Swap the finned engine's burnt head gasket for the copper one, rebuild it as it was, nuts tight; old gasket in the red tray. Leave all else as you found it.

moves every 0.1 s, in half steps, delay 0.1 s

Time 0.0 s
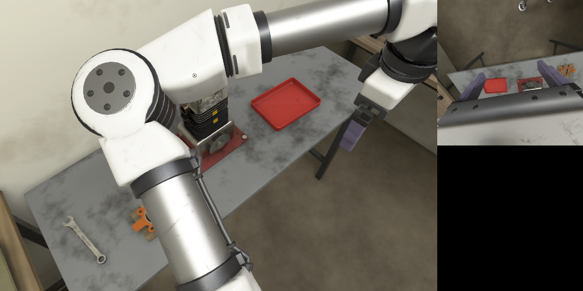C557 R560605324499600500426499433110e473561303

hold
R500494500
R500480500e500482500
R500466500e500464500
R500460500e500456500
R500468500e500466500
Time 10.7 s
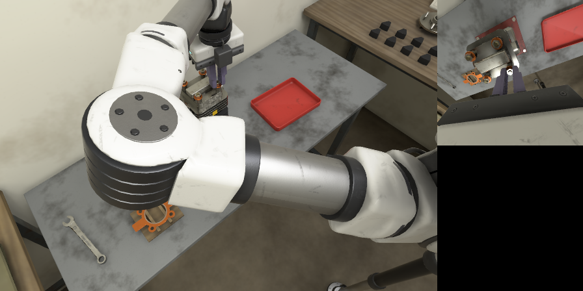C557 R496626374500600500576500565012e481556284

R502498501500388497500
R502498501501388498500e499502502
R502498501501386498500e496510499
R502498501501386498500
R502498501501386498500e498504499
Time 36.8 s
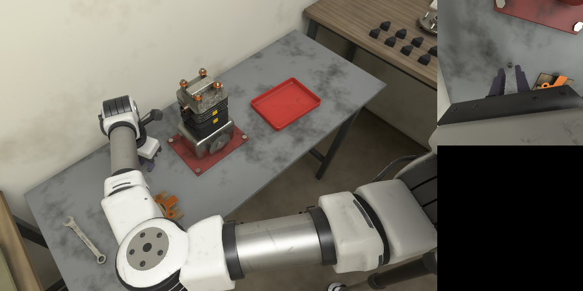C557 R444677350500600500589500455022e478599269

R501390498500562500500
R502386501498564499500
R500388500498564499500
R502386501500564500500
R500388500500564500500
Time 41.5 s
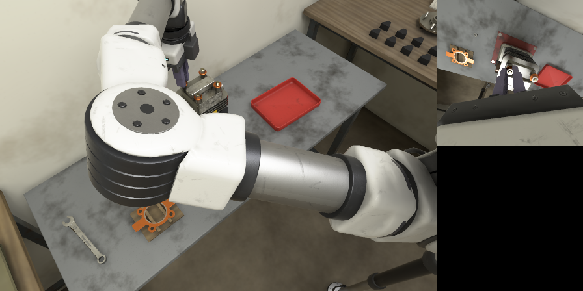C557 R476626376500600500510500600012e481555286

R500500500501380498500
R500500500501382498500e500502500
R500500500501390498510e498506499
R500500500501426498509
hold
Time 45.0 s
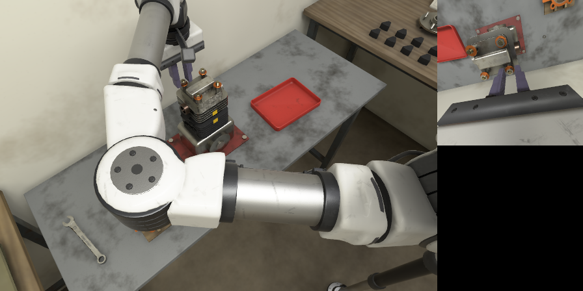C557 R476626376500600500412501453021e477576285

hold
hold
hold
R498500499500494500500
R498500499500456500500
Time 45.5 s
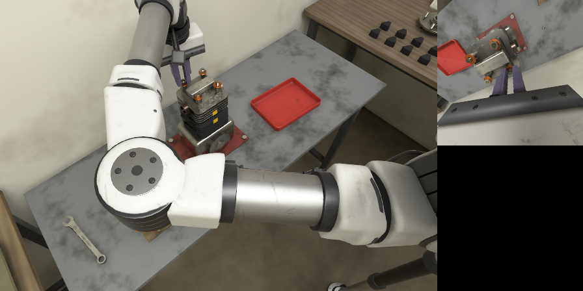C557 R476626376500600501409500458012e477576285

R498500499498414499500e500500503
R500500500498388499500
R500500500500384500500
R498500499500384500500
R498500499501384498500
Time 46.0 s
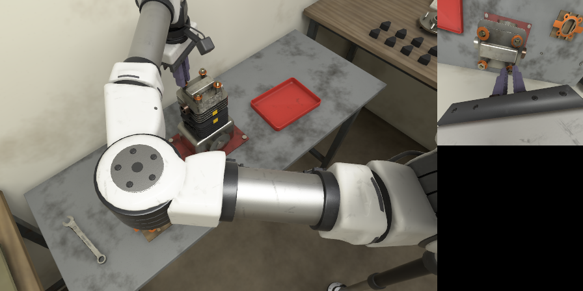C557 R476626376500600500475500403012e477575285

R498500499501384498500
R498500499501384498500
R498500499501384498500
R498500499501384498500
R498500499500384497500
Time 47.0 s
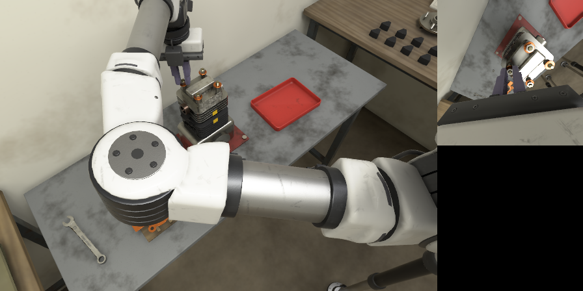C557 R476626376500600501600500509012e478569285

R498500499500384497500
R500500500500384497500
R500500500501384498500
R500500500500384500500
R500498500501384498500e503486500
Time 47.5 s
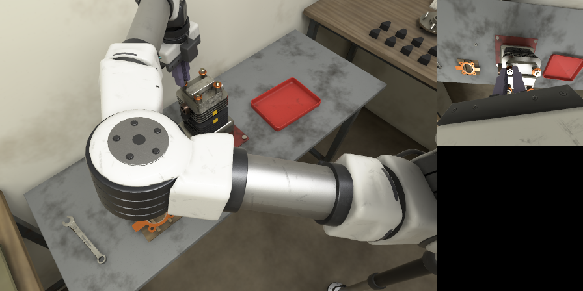C557 R476626376500600500536500593012e479563285

R500498500501386498500
R500498500501386498500
R500498500501384498500
R500498500501384498500
R500498500501392498500
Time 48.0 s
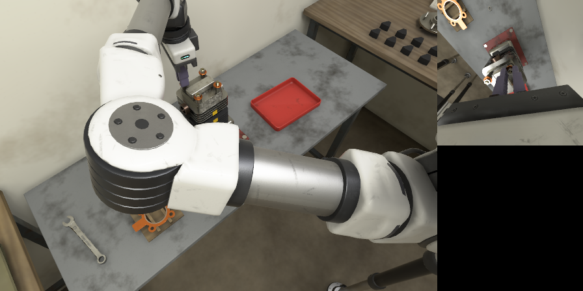C557 R476626376500600500449499586012e480560285

R500498500501430498500
R500498500500470500500
hold
R500498500500500500500
hold
R500498500500500500510
R499498502500500500509
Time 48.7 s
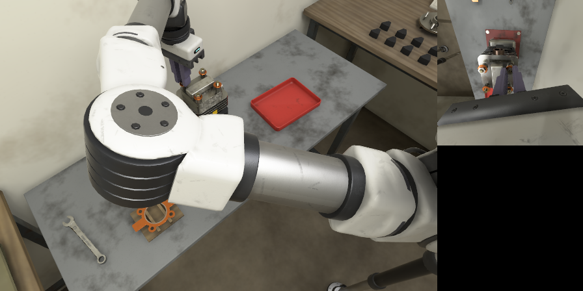C557 R476626376500600500418500558012e481556285

R499498502500524500500
R500498500500568500500
R500502500499602502500
R500502500499614502500
R500502500499616502500
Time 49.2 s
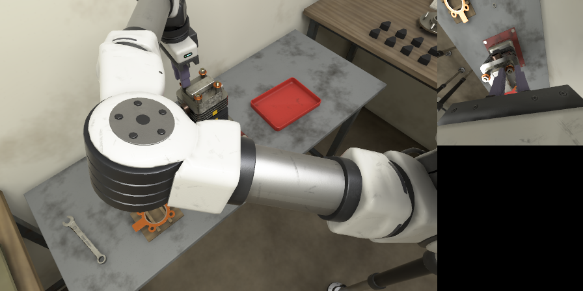C557 R475626376500600500455500590021e480558285

R500500500500616500500
R500500500500614500500
R500500500500614503500
R501500498500616503500e494526498
R501500498499616502500
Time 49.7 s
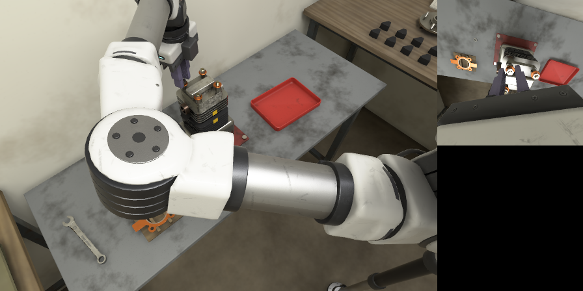C557 R475626376500600500551500586021e479564285

R500502500499616502500
R499500502499616502500
R500500500500616500500
R500500500500614500500
R500500500502614501500
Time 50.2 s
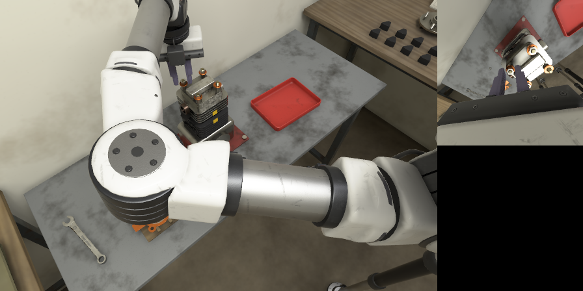C557 R476626376500600500600500502021e478569285

R500500500500616503500
R500500500499616502500
R500500500499616502500
R500500500499616502500
R500500500499616502500
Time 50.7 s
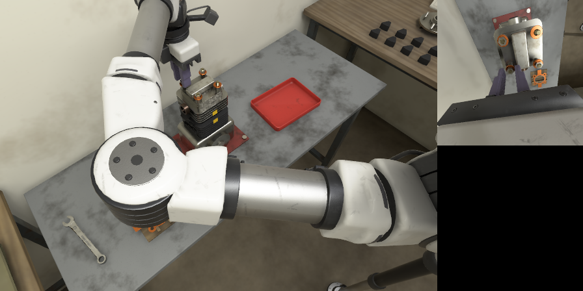C557 R475626376500600500555500417021e477572285

R500500500500616500500
R500502500500614500500
R498502499500614503500
R500500500500616503500
R500498500499616502500
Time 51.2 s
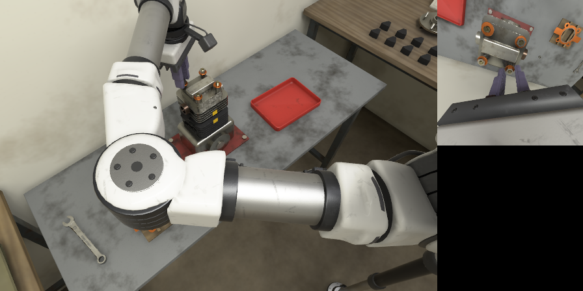C557 R475626376500600501459500409021e477575285

R500500500499616502500
R500500500500592500479
R500500500500548500500
R500500500
hold
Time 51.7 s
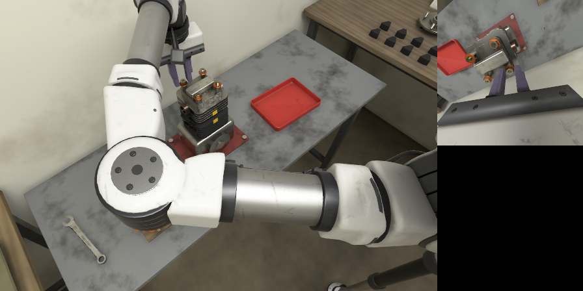C557 R475626376500600500409500458016e477576285

R500500500500500500500
R498500499
R498500499500476500500
R498500499500432500500e500500500
R498500499500398500500
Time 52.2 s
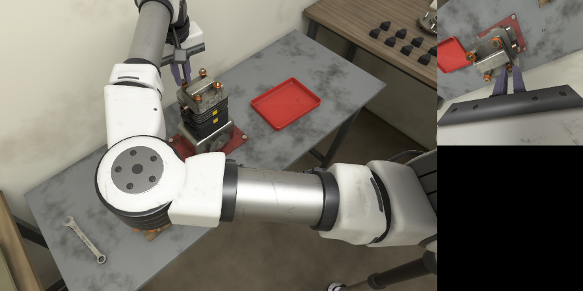C557 R476626376500600500414500449012e477576285

R498500499500386497500
R498500499500384497500
R498500499501384498500
R500500500500384500500
R500500500501384498500
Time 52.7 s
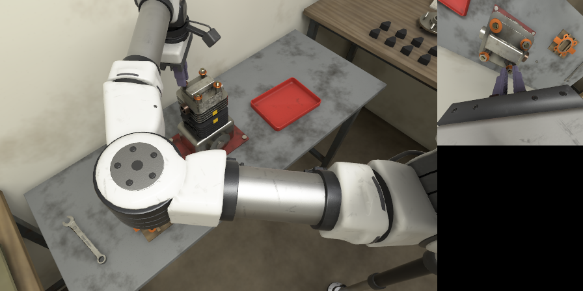C557 R476625376500600500505500400012e477574285

R500500500501384498500
R498500499500384497500e501492498
R498500499500384497500
R500500500500384500500
R500500500500384500500
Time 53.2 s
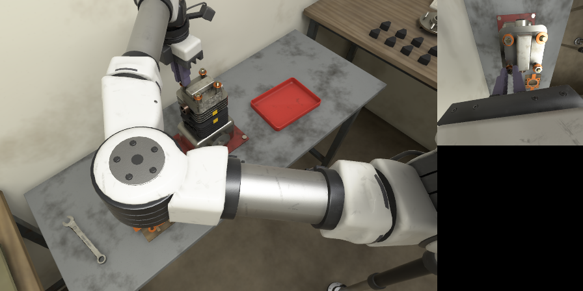C557 R476625376500600500587500451012e477571285

R500500500500386500500
R500500500501386498500e501492498
R500500500501384498500
R499500502501384498500
R499500502500384497500
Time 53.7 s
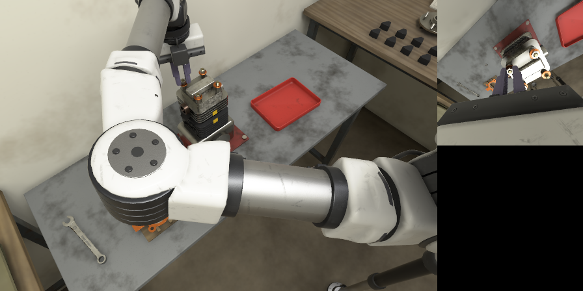C557 R476625376500600500588500548012e478567285

R499500502500384497500
R499500502501384498500
R497500500500384500500
R497500500500384500500
R499500502500386500500
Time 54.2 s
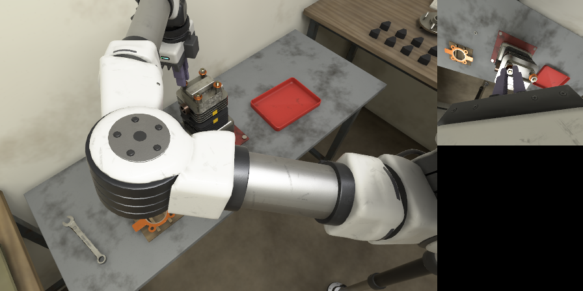C557 R476625376500600500516500599012e479563285

R499500502501386498500e504484501
R499500502501384498500
R499500502501384498500
R497500500500408500510
R497500500500452500509
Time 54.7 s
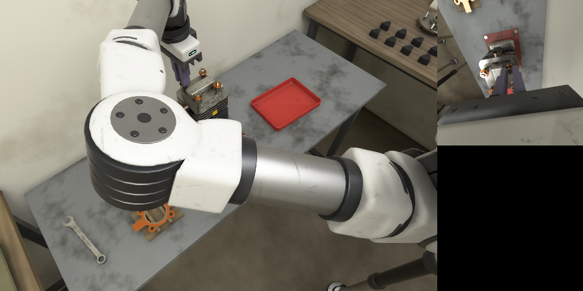C557 R476625376500600500426500568012e480558285

R499500502500486500500
hold
R500500500
hold
R500500500500522500500
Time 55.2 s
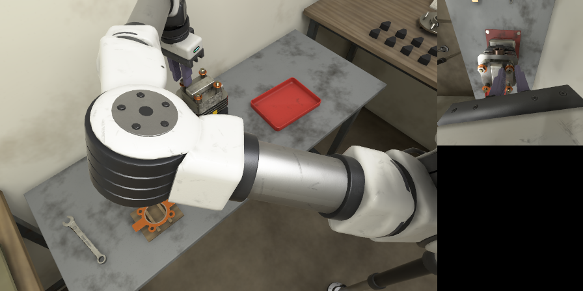C557 R475625376500600500418500558021e481557286

R500500500500562500500
R500500500499596502500
R500500500499608502500
R500500500499610502500
R500500500500610500500
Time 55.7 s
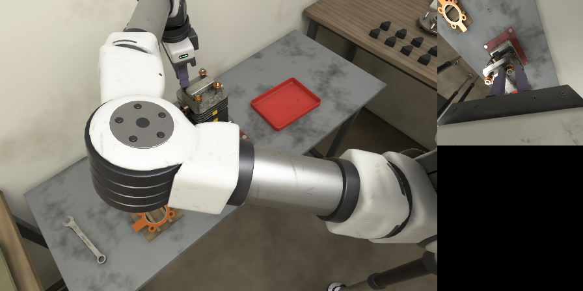C557 R475625376500600500480500598021e480561285

R501500498500610500500
R500500500502608501500
R500500500500608503500
R500500500499608502500e494524501
R500500500499610502500
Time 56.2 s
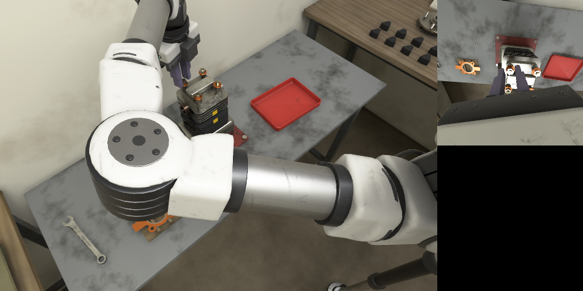C557 R475625376500600500561500580021e479565285

R500502500500610500500
R500502500500610500500
R500500500499608502500
R500498500500608503500
R500500500502610501500
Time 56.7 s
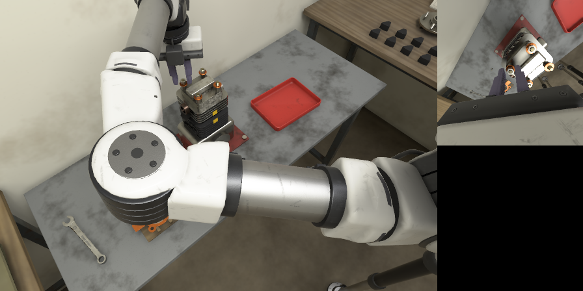C557 R475625376500600500600500497021e478569285

R500502500500610500500
R500502500499608502500
R500500500499608502500
R500498500499610502500
R500500500500610500500
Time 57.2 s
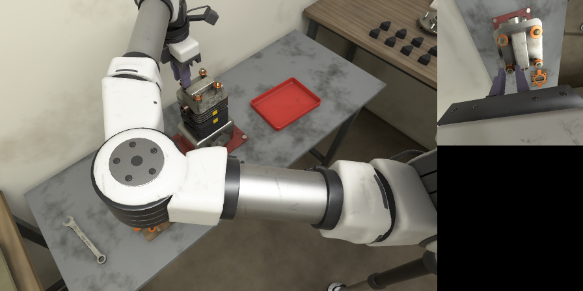C557 R475625376500600500555500417021e477572285

R500500500500608500500
R500500500500586500500
R500500500500546503500
hold
hold
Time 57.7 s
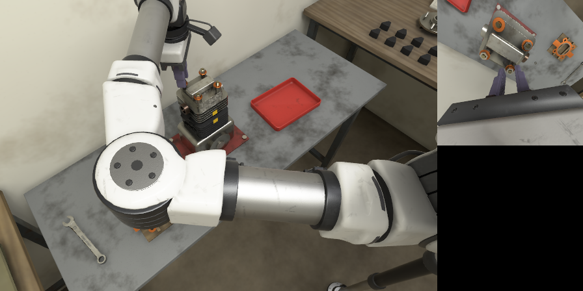C557 R475625376500600500491500400021e477574285

hold
R500500500498500499479
hold
hold
hold
hold
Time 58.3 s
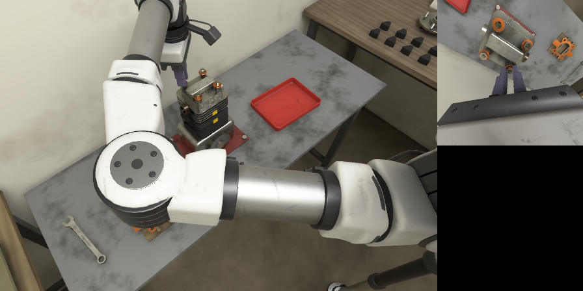C557 R475625376500600500491500400013e477574286

hold
R500500500500478500500
R500498500501436498500
R500498500501404498500
R500498500501392498500e500498500
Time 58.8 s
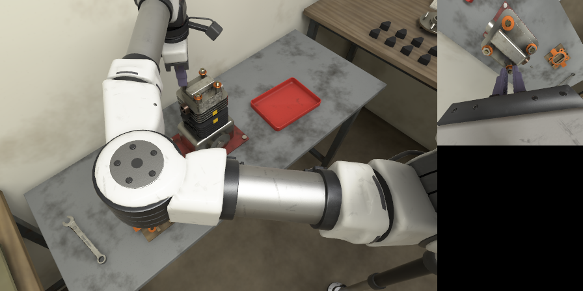C557 R475625376500600500518500402012e477574285

R500498500500392500500
R500498500500390500500
R500498500501390498500
R500498500501390498500
R500498500501392498500
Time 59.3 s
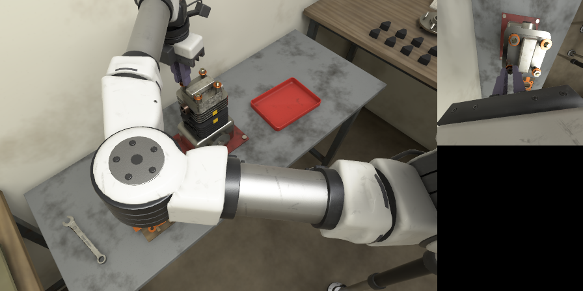C557 R476625376500600500591500458012e477572285

R500498500500392500500
R499498502500390500500
R499498502501390498500
R499496502501390498500
R499496502501390498500
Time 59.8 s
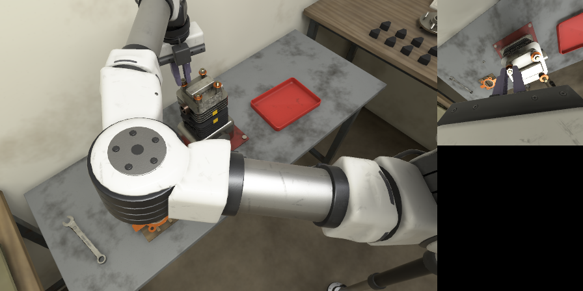C557 R476625376500600500587500549012e478568285

R499496502500390500500
R499496502500390500500
R499496502501390498500
R499496502501390498500
R499496502501392498500e504484501
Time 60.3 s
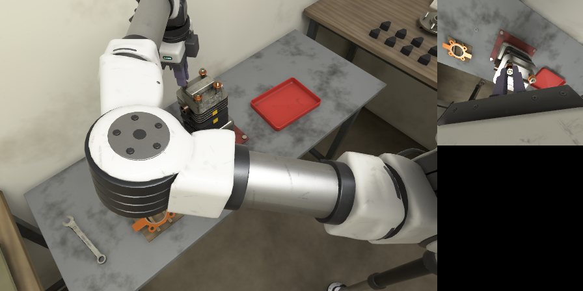C557 R476625376500600500500500600012e479562285

R497496500500392500500
R497496500500390500500
R500498500500390500500
R500500500501414498500
R500500500501454498500
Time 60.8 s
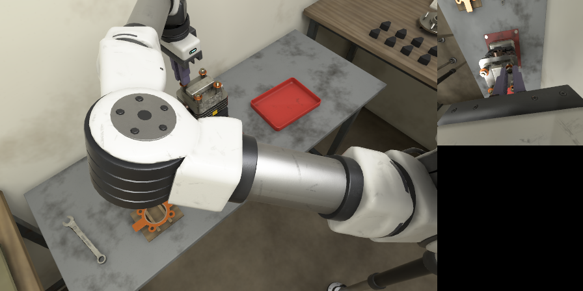C557 R476625376500600500421500562012e481557286

hold
hold
hold
R500486500
R495474496500504500500
R477466481499520502500
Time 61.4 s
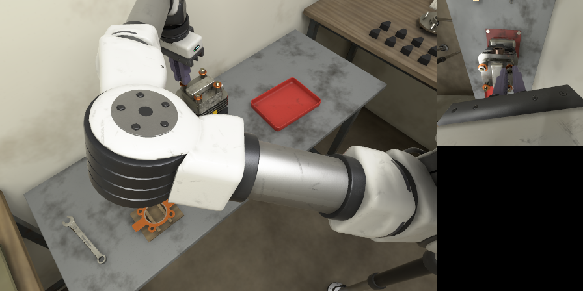C557 R476624376500600501418500557012e481556285

R456468462499542502500
R430480443500562500500
R414492431500576500500
R407500425499582502500
R409502424499586502500
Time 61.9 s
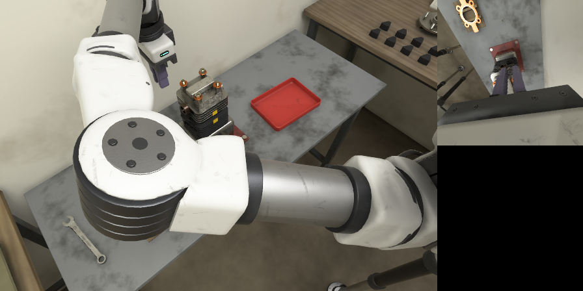C557 R461618364500600501452500588012e481558274

R413510427499588502500
R416524432499592502500
R428544442499594502500
R446564456500596503500
R464586471500594503500
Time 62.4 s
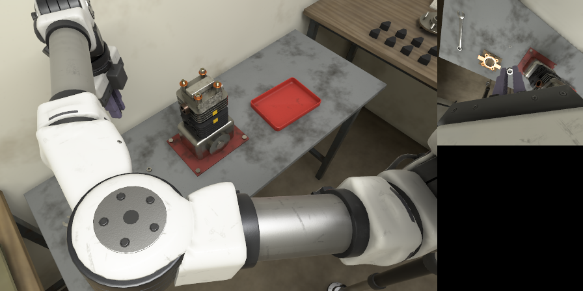C557 R440624347501600500529500596012e480568265

R478602482499592502500
R488612493499590502500
R496616499499588502500
R500618500500586503500
R500618500502584501500
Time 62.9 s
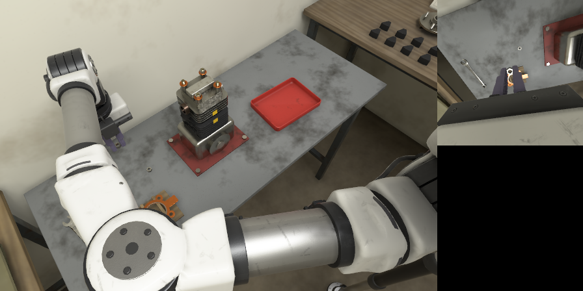C557 R436648344500600500585500553012e478580264

R500618500500584500500
R500614500500582500500
R500598500499570502500
R498578499500554503500
R500552500502532501500
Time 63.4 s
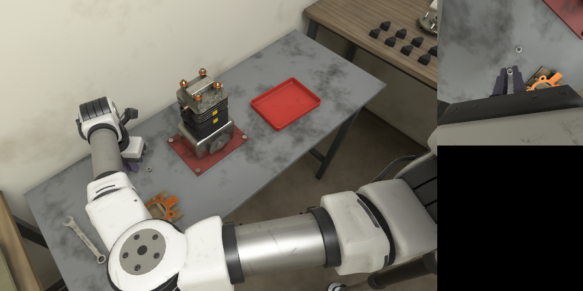C557 R436676344501600500599499486012e478595267

R500534500
R500524500500502500500e503520503
R502522501500500500510
R500514500
hold
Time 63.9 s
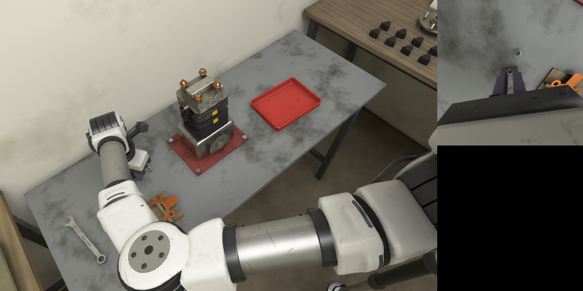C557 R437686344500600500596500472012e479601268

R500500500
hold
hold
R500482500500508500500
R500460500500518500500
R500430500499532502500
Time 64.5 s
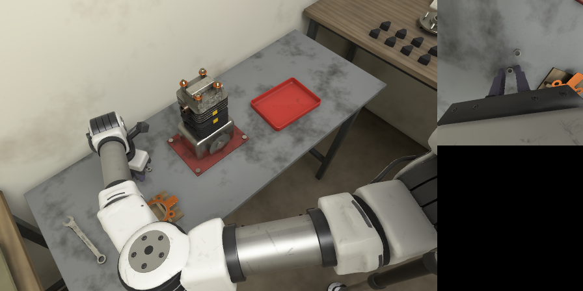C557 R437685344500600501595500469022e479600268

R500408500499542502500
R500392500500548500500
R500388500498552499500
R502386501498552499500
R502386501500552500500
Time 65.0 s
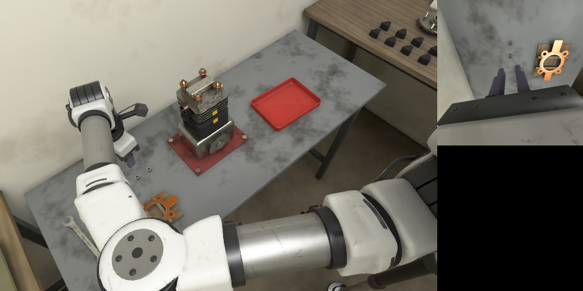C557 R437660344500600500576500435022e478587265

R501386498500552500500
R501386498500554500500
R503388503498554499500
R511390509498556499500
R531402525500564500500
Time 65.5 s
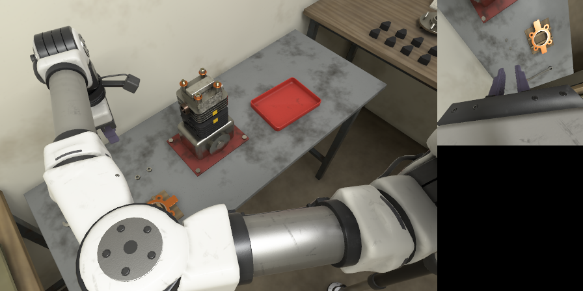C557 R437629345500600500534500406022e479571264

R551418541500568500500
R570450559500566500500
R581476568499562502500
R589496572499558502500
R590502573500554500500
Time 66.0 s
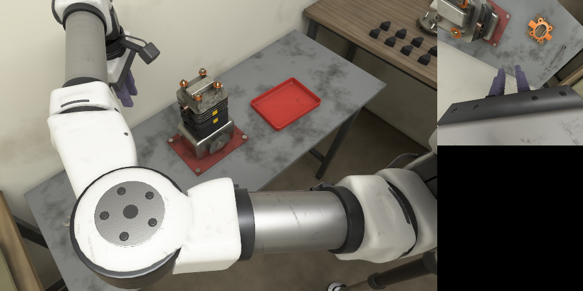C557 R454617359499600500478500402022e479565271

R589506572500552500500
R589506572500552500500
R589504572500552500500
R587504573498550499500
R581510565500546500500
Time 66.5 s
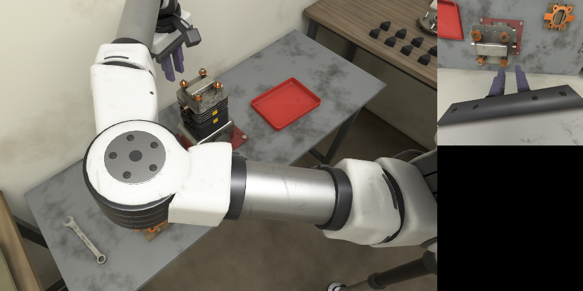C557 R475618375499600500441500419022e478566283

R568516555501540498500
R544526535501526498500
R519534518500512500500
R506534505500504500500
R502526501500502500478
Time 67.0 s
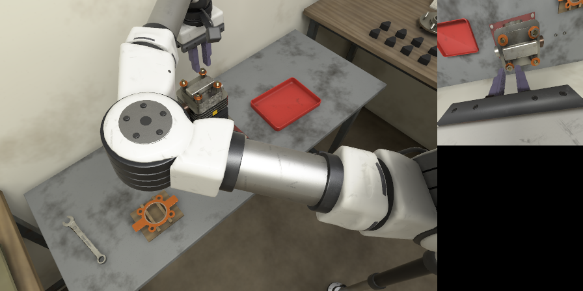C557 R487624385500600500423500436022e479569295

R500514500
hold
hold
hold
hold
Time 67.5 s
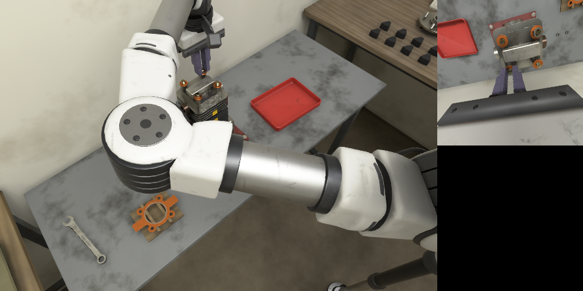C557 R487626385500600500422500437012e478570295

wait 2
R500500500501454498500
R500500500501408498500
R500500500501384498500
R500500500501384498500
R500500500501384498500
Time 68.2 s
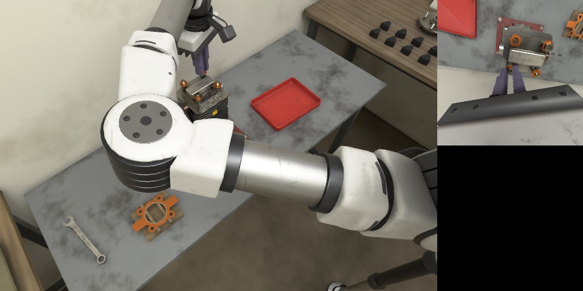C557 R487626385500600500462500407012e479569295

R500500500501384498500
R502500501501384498500
R502500501500384497500
R500500503501384498500e503490500
R500500503501384498500
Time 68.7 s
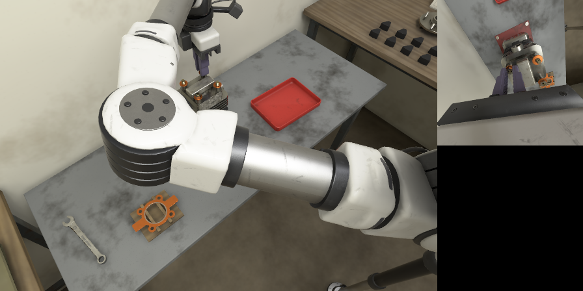C557 R487626385500600500566500425012e480564295

R500498503501384498500
R500498503501384498500
R500498503501384498500
R500498503501384498500
R500498503501384498500
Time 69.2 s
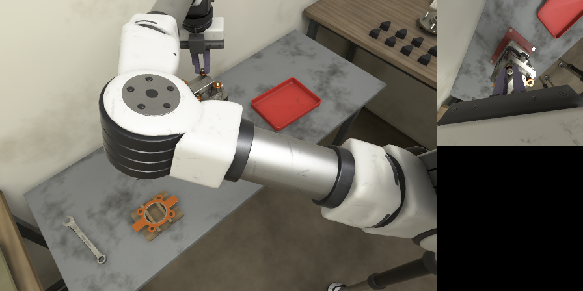C557 R487626385500600500600500507012e481560295

R500498503503384500500
R500498503501384498500e503490500
R499498502501384498500e498502499
R499498502501382498500
R499498502501382498500e500500500
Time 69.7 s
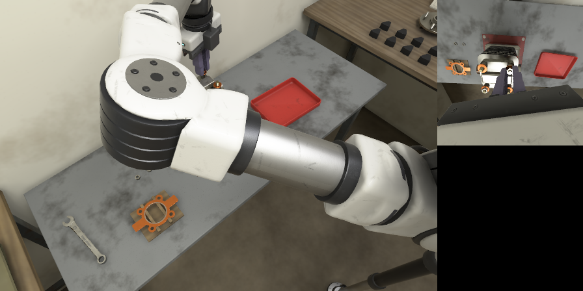C557 R487626385500600500538500592012e482555295

R499498502500384500500e497508500
R499498502500384500500
R499498502501384498500e500500500
R499498502501390498510e498506499
R499498502501428498509
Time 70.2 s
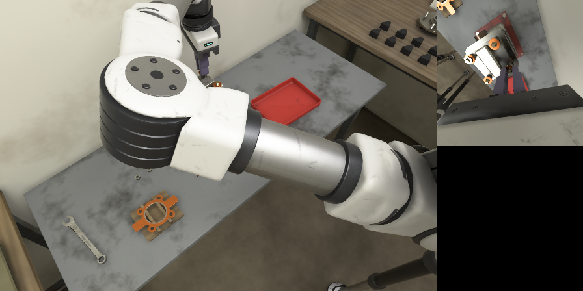C557 R487626385500600500442500581012e482556295

R499498502500470500500
hold
R500502500500508500500
R500502500500546500500
R500500500499586502500
